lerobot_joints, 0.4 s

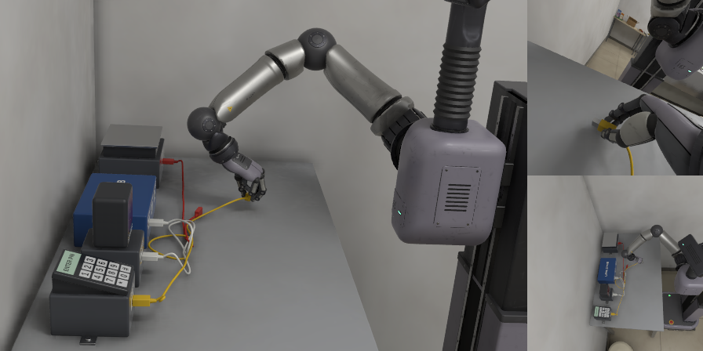R joints 133 33 24 95 143 92 51, 391 -245 39, -6 -33 -94, -94 34 -6, 8, tips 12 29 105, 20 49 106, 5 50 106, -8 36 47. Torso joints 698. Base. Camera 495 1254 649, -8 -93 -35, -100 6 6
{"j1.pos": 133.4, "j2.pos": 33.5, "j3.pos": 23.6, "j4.pos": 94.9, "j5.pos": 142.7, "j6.pos": 91.7, "j7.pos": 50.6, "grip.pos": 10, "thumb_x.pos": 12.0, "thumb_y.pos": 28.6, "thumb_z.pos": 105.1, "index_x.pos": 20.1, "index_y.pos": 48.8, "index_z.pos": 106.0, "middle_x.pos": 5.0, "middle_y.pos": 49.6, "middle_z.pos": 105.5, "ring_x.pos": -8.3, "ring_y.pos": 36.0, "ring_z.pos": 46.8, "t1.pos": 698.0, "forward.pos": 0.0, "left.pos": 0.0, "turn_left.pos": 0.0}

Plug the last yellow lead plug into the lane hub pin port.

{"j1.pos": 134.0, "j2.pos": 35.1, "j3.pos": 29.3, "j4.pos": 94.9, "j5.pos": 136.2, "j6.pos": 82.9, "j7.pos": 39.4, "grip.pos": 0, "thumb_x.pos": 14.0, "thumb_y.pos": 45.1, "thumb_z.pos": 99.8, "index_x.pos": 18.4, "index_y.pos": 39.4, "index_z.pos": 102.5, "middle_x.pos": 4.7, "middle_y.pos": 42.2, "middle_z.pos": 102.1, "ring_x.pos": -8.2, "ring_y.pos": 35.3, "ring_z.pos": 47.2, "t1.pos": 698.1, "forward.pos": 0.0, "left.pos": 0.0, "turn_left.pos": 0.0}
